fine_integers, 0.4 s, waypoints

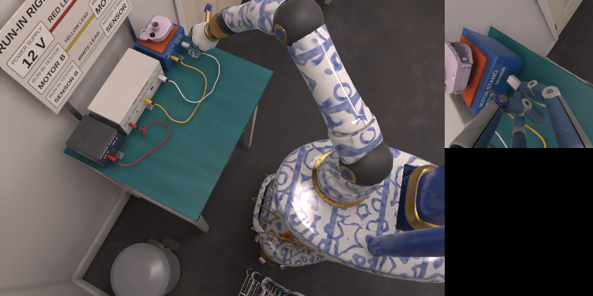R 622 -347 53, 60 -10 -80, -78 17 -61, 16, tips 0 28 102, 7 5 145, -9 6 146. Base. Camera 291 287 1021, 11 -30 -95, -96 -29 -2
62222,-34666,5306,-16612,20394,-6614,1562,0,2798,10189,728,546,14522,-868,562,14553,0,0,0

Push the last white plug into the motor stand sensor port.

63852,-34924,5666,-16612,20383,-6645,519,0,2800,10185,-523,204,13856,374,237,13900,1,1,2
